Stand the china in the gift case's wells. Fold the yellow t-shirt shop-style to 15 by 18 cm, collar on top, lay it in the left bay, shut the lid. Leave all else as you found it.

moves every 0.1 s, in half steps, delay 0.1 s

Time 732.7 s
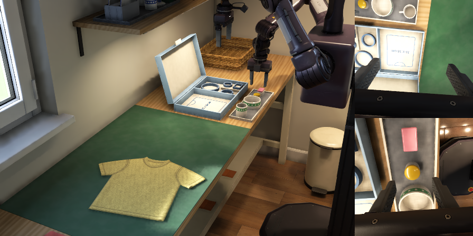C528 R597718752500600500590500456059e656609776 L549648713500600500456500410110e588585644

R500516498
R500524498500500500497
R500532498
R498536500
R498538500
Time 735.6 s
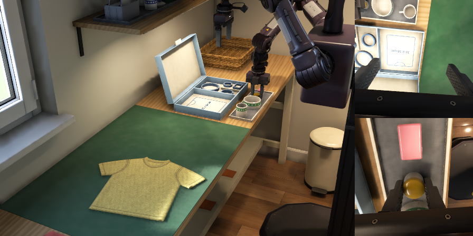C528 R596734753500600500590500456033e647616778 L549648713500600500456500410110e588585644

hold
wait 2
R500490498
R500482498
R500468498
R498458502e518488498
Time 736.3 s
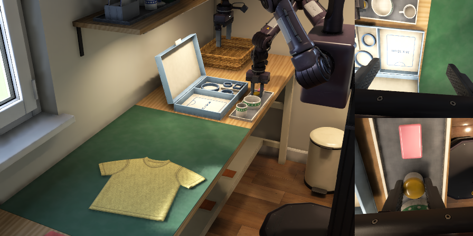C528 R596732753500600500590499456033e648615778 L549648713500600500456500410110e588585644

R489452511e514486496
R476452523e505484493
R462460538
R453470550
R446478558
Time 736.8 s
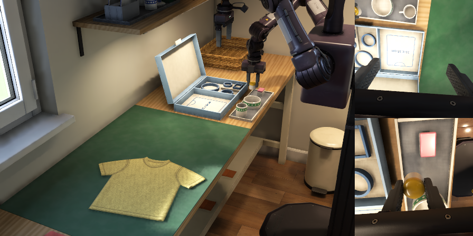C528 R590721760500600500590499456033e651611776 L549648713500600500456500410110e588585644

R445486563
R445490565
R445494565
R447496564502500502500
R449498564e453526491
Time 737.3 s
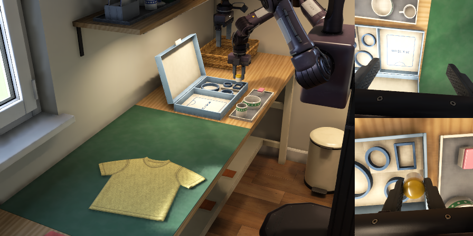C528 R574718778501600499590499456033e642611773 L549648713500600500456500410110e588585644

R454504557e458544501
R463510546e462556506
R475516529e472550505
R490518515e484534504
R498514504502500502500e492516501 L504498496
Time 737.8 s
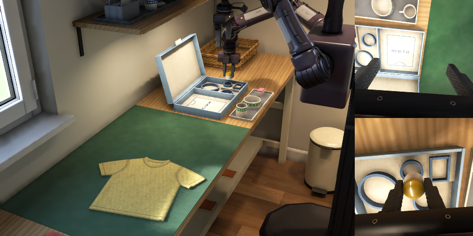C528 R563721791500600500590500456033e632621773 L548649713500600500456500410110e588585644

R502508500e494508499
R502504498500500502500e494502497
R502500498e494502497
Re494506499
hold
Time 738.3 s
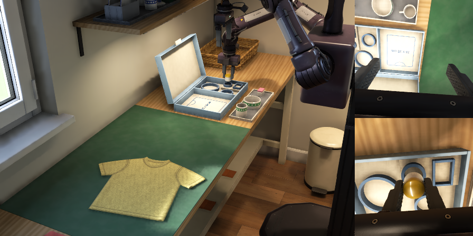C528 R563723792499600500590501456033e632622773 L549648713500600500456500410110e589585644

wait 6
R502498500
hold
hold
hold
hold
L502500496
R502506496e491512495 L502510496e499514508
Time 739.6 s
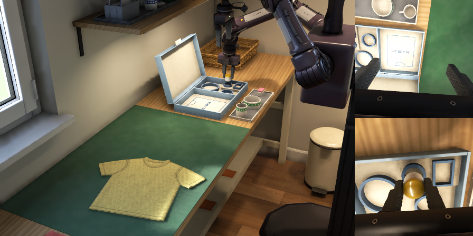C528 R563723792499600500590501456033e632623774 L549648713500600500456500410110e589585644

R502522496e491528495 L502524496e499530508
R502532498e492538497 L502534496e501540508
R500528498e492536497 L502530496e501536508
R500516498e492524497 L502518496e501524508
hold
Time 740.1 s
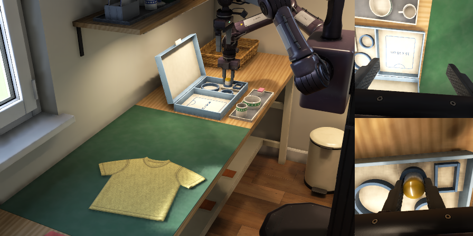C528 R563730792499600500590501456033e632629774 L549655713500600499456500410110e588592644

hold
hold
hold
R502498498500500500514
hold
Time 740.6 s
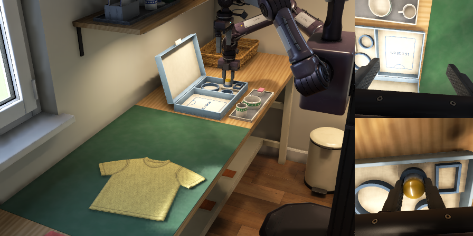C528 R563730792499600500590501456033e632630774 L549655713500600500456500410110e588592644

hold
hold
hold
hold
hold
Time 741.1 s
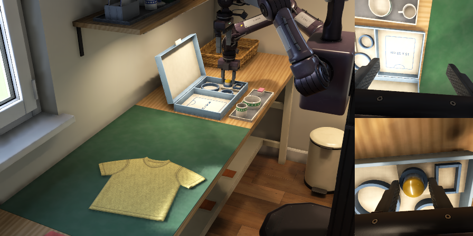C528 R563730792499600500590501456047e632630774 L549656713500600500456500410110e588592644

hold
R502492498
R502484498
R504474496
R506464495
R511458491
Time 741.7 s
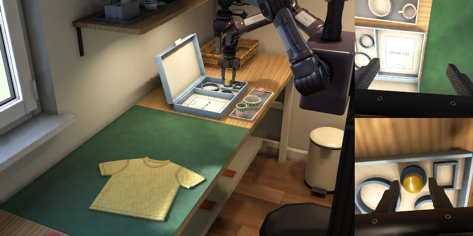C528 R564726792499600500590501456047e633628773 L549656713500600500456500410110e588592644

R521456486
R538462476
R551470468
R562482461
R568490456
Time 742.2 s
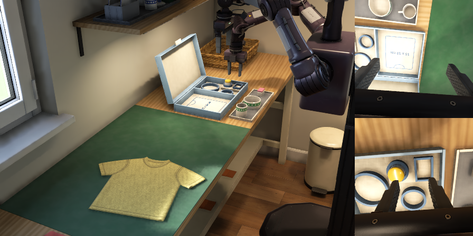C528 R573717786499600501590502456047e643621775 L549656713500600500456500410110e588592644

R573498454500502498500
R573504454
R574508456500502498500
R572508456500502498500e551504508
R564512461500502498500e545508507
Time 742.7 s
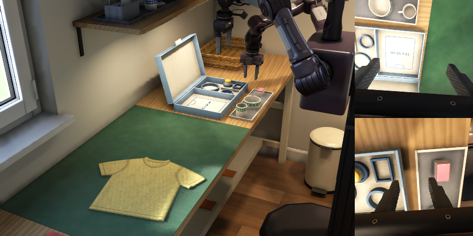C528 R593718774499600500589501454047e661621780 L549656713500600500456500410110e588592644

R555518466e537514508
R540526475498502498500
R524532483
R513538490
R506542495
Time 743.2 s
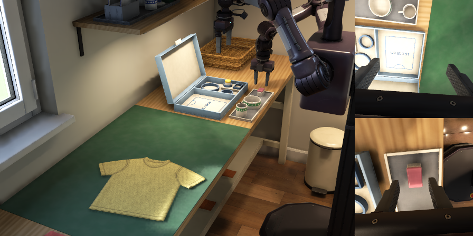C528 R604725768500600500588500453047e670625782 L549656713500600500456500410110e588592644

R502538498
R502530498
R502520498
R500512498
R500506498
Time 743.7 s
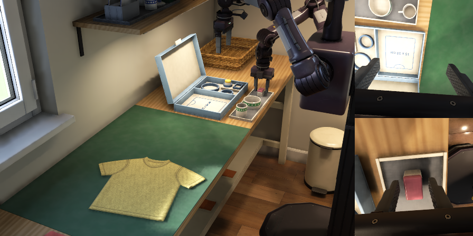C528 R604734768501600500588499453047e667628783 L549656713500600500456500410110e588592644

hold
hold
R502496498502500500496
hold
hold
hold
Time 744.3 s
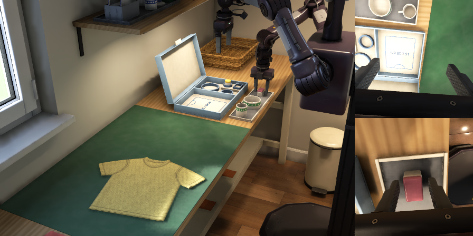C528 R604734768501600500588499453047e666628783 L549656713500600500456500410110e588592644

hold
R500498498500500502496
hold
R502498498500500500496
hold
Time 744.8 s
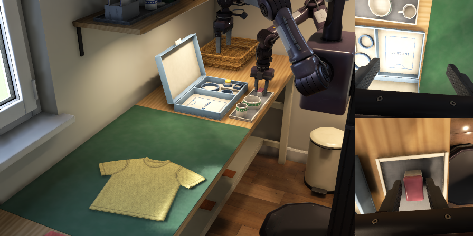C528 R604734768500600500588500453039e667628783 L549656713500600500456500410110e588592644

R502500498500500500496
hold
R502498498500500500496
hold
R500498498500500500496
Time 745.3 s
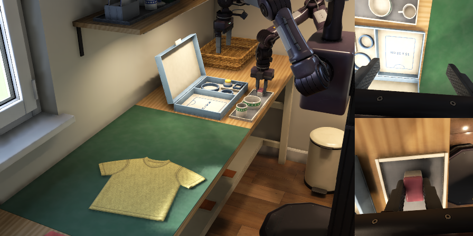C528 R604734768500600500588500453028e667628783 L549656713500600500456500410110e588592644

hold
hold
hold
hold
R502490498
R502482498
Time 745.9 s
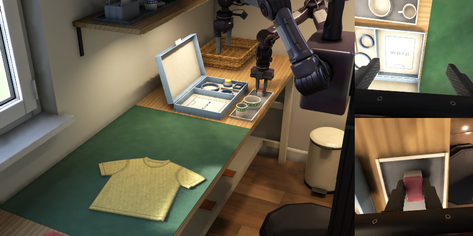C528 R604734768500600500588500453028e667628783 L549656713500600500456500410110e588592644

R502472496
R500462498
R490454503
R481454510
R468462520
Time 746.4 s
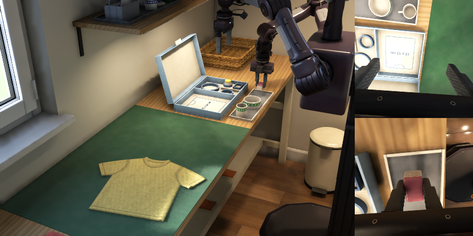C528 R603725769500600500588500453028e669625782 L549656713500600500456500410110e588592644

R455472527
R442482535
R434490540
R436498541e434500489
R440502539502498502500e438506489
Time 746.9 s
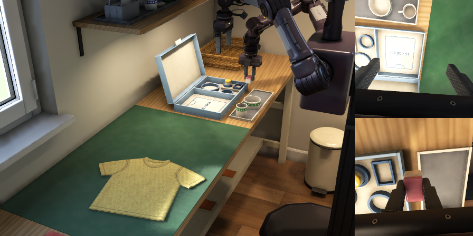C528 R588720778501600500588499453028e658620779 L549656713500600500456500410110e588592644

R451508530e445508490
R462512522
R477516513
R491516505500498500500
R498512500
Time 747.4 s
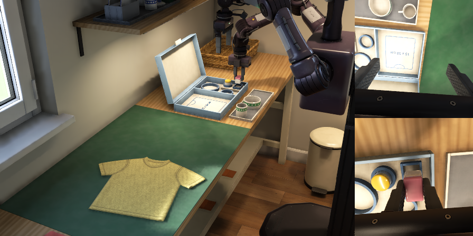C528 R577724785500600500589500454028e646622777 L549656713500600500456500410110e588592644

R500508498
hold
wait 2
R502498498
R502502498
R502506498
